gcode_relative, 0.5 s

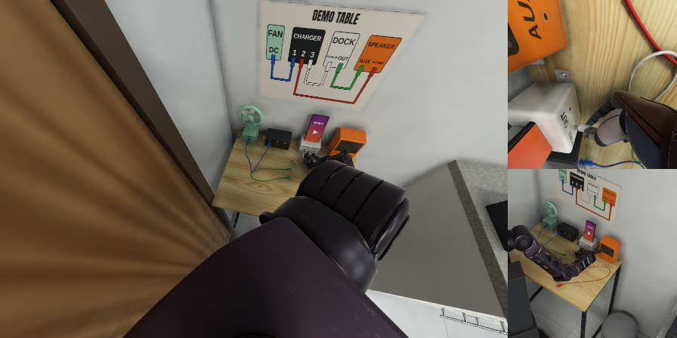R 278 -546 887, 99 -12 -8, -6 19 -98, 0, tips 11 34 104, 14 47 105, 6 38 53, -8 36 47, -18 35 43. Base. Head -42 60. Camera 98 -48 1559, 37 -33 -87, -67 -74 0

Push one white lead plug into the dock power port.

G91 G1 X3.1 Y-5.4 Z2.2
